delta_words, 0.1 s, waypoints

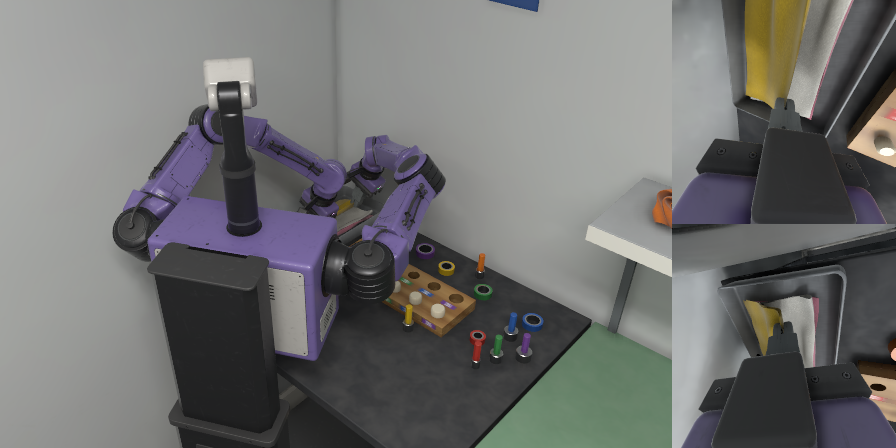R 42 1097 1689, -27 93 26, 66 37 -65, 2. L -87 1095 1558, -27 93 26, 66 38 -65, 2. Base. Camera 1159, -1 57 82, 100 2 0

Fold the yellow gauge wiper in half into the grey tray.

R right 5 down 12 near 6 tipaway 0 close 2 L right 10 down 11 near 10 tipnear 1 tipright 1 close 2 B500500500
